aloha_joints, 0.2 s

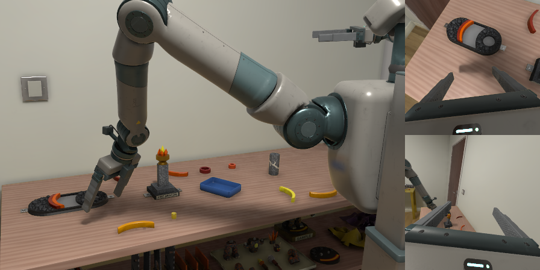R joints 84 40 -42 116 -80 45 1, 556 -8 544, 26 96 -7, 96 -25 8, 128. L joints 5 127 -62 123 -140 22 113, 311 732 66, 30 37 -88, 78 -63 0, 118. Torso joints 634. Base. Camera -807 608 552, 96 -15 -25, -15 -99 2
[0.088, 2.225, -1.083, 2.145, -2.452, 0.391, 1.964, 0.92, 1.459, 0.695, -0.735, 2.022, -1.404, 0.792, 0.021, 1.00, 0.634, 0.000, 0.000, 0.000]

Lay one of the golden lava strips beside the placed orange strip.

[0.289, 2.260, -1.297, 2.258, -2.682, 0.293, 1.811, 0.92, 1.461, 0.695, -0.736, 2.022, -1.407, 0.792, 0.024, 1.00, 0.634, 0.000, 0.000, 0.000]
